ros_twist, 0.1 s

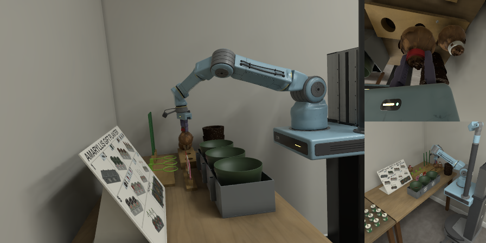R 618 -226 169, 0 0 -100, 36 -93 0, 33. Base. Camera 684 1058 369, -5 -99 -12, -99 6 -9

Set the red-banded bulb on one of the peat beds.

twist: {linear: {x: -0.004, y: 0.021, z: 0.107}, angular: {x: 0.00, y: 0.00, z: 0.00}}
gripper: {position: 0.027}
cmd_vel: {linear: {x: 0.000, y: 0.000}, angular: {z: 0.00}}
